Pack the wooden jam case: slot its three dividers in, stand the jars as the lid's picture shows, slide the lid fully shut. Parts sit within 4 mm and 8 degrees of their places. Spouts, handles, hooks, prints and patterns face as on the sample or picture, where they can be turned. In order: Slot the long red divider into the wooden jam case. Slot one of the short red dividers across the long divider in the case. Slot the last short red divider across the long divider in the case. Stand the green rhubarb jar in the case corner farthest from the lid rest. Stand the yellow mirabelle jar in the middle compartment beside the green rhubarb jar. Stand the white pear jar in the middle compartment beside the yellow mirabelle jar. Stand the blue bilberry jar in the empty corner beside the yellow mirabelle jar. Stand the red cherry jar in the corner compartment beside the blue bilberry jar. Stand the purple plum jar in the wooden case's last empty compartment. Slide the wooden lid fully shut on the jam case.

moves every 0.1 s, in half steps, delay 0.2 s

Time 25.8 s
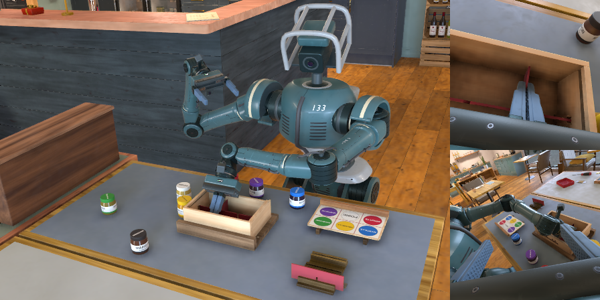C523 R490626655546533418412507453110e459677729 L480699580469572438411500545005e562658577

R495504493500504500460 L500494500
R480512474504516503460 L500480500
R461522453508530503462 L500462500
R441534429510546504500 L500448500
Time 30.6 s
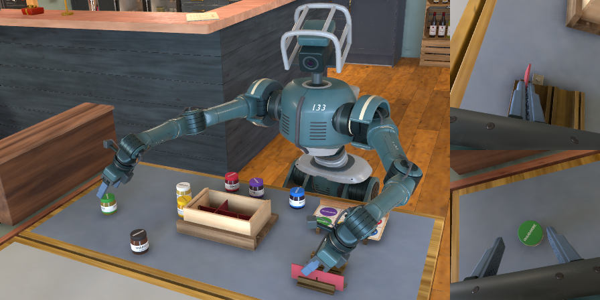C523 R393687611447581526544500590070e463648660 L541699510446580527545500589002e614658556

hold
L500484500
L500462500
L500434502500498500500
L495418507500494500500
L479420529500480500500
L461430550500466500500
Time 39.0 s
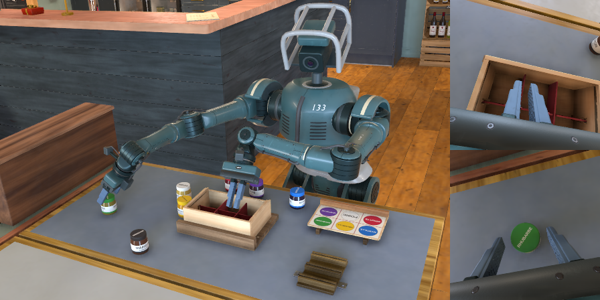C523 R391695614447581526544500590070e461652663 L496684572472578445410500545013e576650566

L552480407
L560492396
L562498393
L562498393
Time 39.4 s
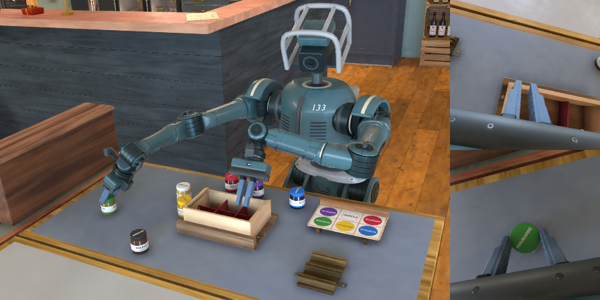C523 R391695614447581526544500590047e461652663 L504677557472578444410500544013e586646561

L558496396
L552496407500500500500
L540498430
L526498456
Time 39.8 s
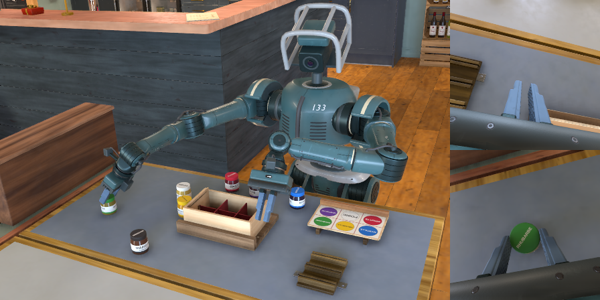C523 R391695614447581526544500590046e461652663 L517676535472578444410500544013e604647556

L511500480
hold
hold
hold
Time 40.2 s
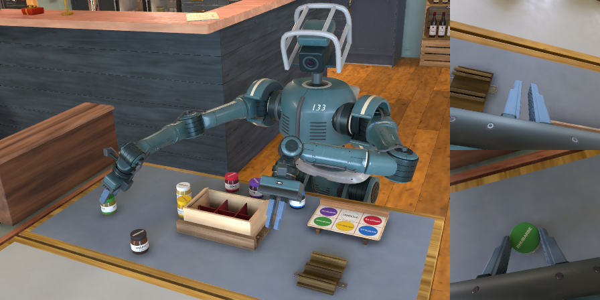C523 R391695614447581526544500590046e461652663 L522676527472578445410500545013e611648555

R502476500
R504450501
R513416496500496502500
R530402489500492500500
R563412476500484500500
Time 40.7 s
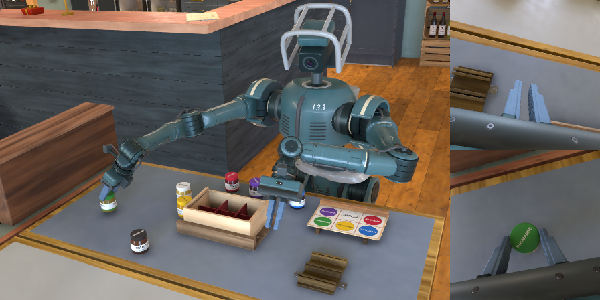C523 R391691614447581526544500590046e461650663 L522676527472578444410500544013e611648555

R591440466502474500500
R608470461502470502500
R617490456500468500500e490498521
R621500455500468498500e497498506
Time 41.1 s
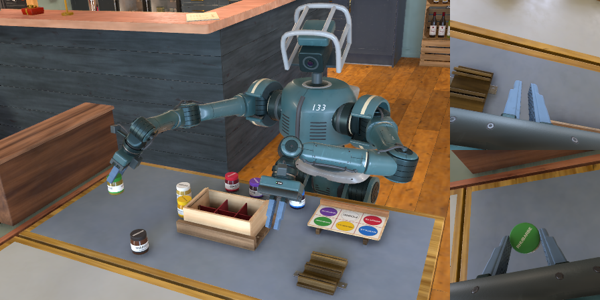C523 R403674610444581520533500594046e458644668 L522676527472578444410500544013e611648555

R621500455502466498500e502484498
R621500453500466500500e508474487 L500498500
R621500453500466500500e513466482 Le500494498
R621502455500468500500e519462473
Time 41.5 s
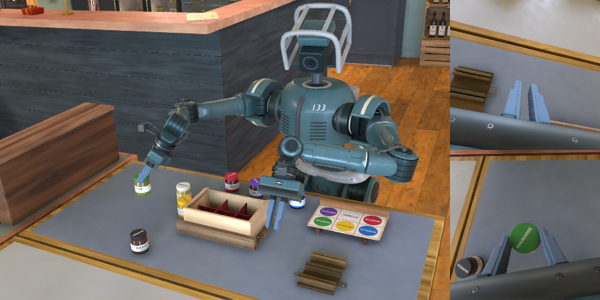C523 R428672600441581506510500599046e457643671 L522676527472578444410500544013e611648556

R621500455500468500500e522470467 L500498500500500500500
R617500456500468498500e524484463
R610500457500468498500e528474464 L500502500
R586498468500476500500e525476470
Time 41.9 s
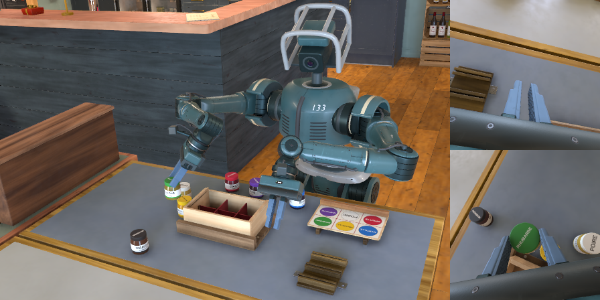C523 R453672591441580492487500599046e460636666 L522676527472578445410500544013e611646555

R558496479500484500500e518486479
R528500490
L500500500
hold
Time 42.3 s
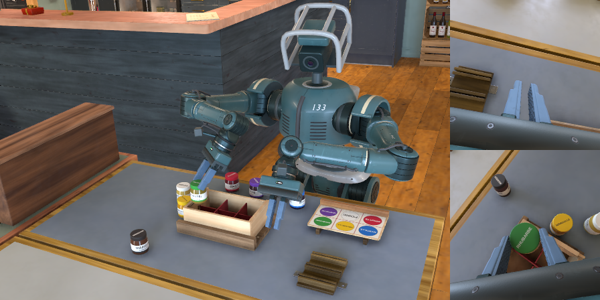C523 R471672584444581482469500595046e465632660 L522676527472579445410500544013e611646555

hold
R496510501
R493524503
R495544503
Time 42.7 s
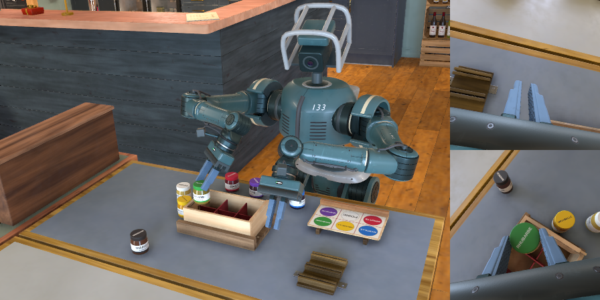C523 R472672584444581482469500595046e466632659 L522676527472579445410500544013e611646555

R500556502
R500564500
R500564500
R500554500
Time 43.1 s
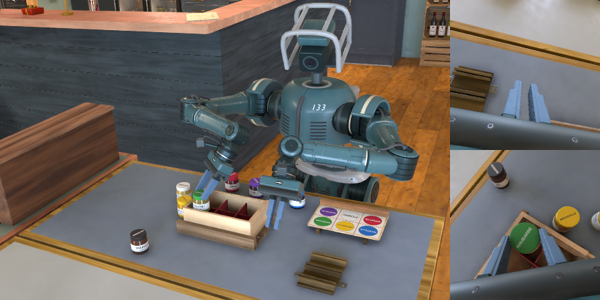C523 R471682584444581482469500595046e464636660 L522676527472579445410500544013e611646555

R502538500
R502526500
R502520500
R500512500
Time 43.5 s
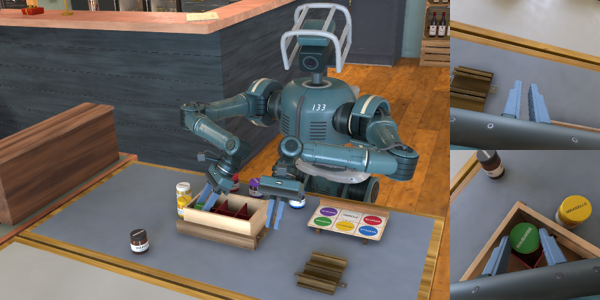C523 R471693584444581482469500595046e464642659 L522676527472579445410500544013e611646555

hold
hold
R500500500500500500500
hold
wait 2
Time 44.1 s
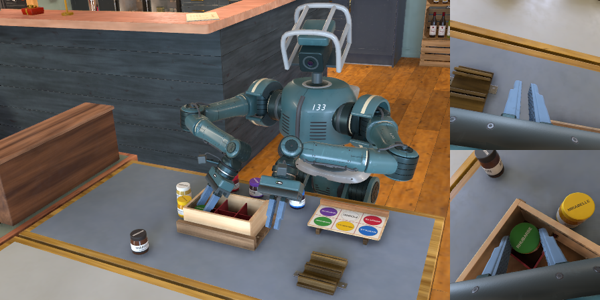C523 R471694584444581481469500595046e464643659 L522676527472579445410500544013e611646555

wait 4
R500498500500500500510
R500500500500500500504
hold
R500490500
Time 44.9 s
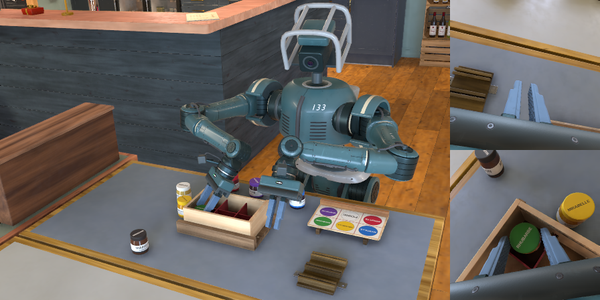C523 R471694584444581481469500595056e464643659 L522676527472579445410500544013e611646555

R500472500500500498500
R500446500
R500422502
R500420502
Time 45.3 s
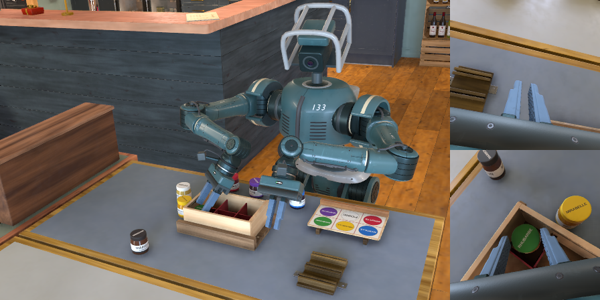C523 R471690584445581481469501595050e464642659 L522676527472579445410500544013e611646555

R500436500
R500464500
R500486500
R500498500
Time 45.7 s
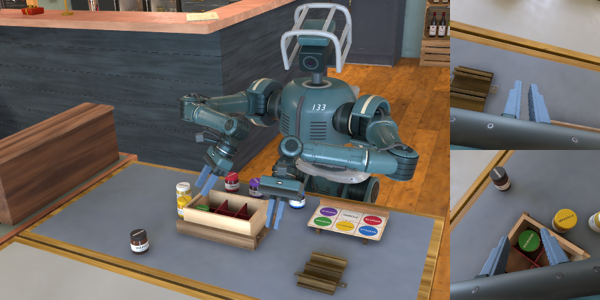C523 R471675584445581481469501595050e464635660 L522676527472579445410500544013e611646555

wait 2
R500496500 L500496500
R500488500e502486498 L500488500e500488500
R500476500e502472498 L500476500e500476500
R500464500e500464498 L500464500e500466500
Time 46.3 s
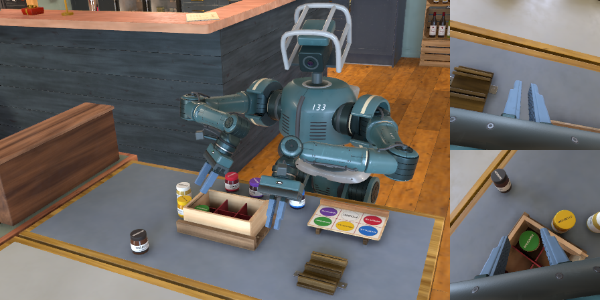C523 R471674584445581481469500595050e465634660 L522676527472579445410500544013e611646555

R500454500e500458498 L500454500e500458500
R500448500e502452498 L500448500e498452500
R500456500e502456498 L500456500e500456500
R502462500e500462498 L500462500e500462500
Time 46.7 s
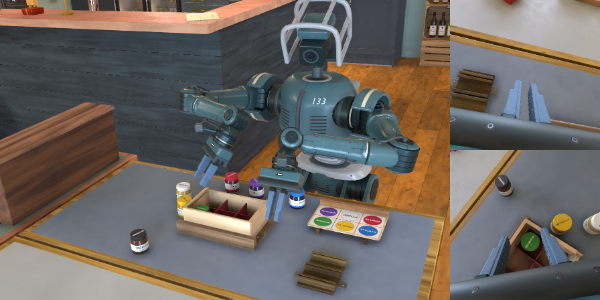C523 R471667584445581481469500595050e465627660 L522669527472579445410500545013e611640556

R500462500e500460498 L500462500e500460500
R500456500e500456500 L500456500e500456500
R500456500e500456500 L500456500e500456500
R500456500e500456500 L500456500e500456500
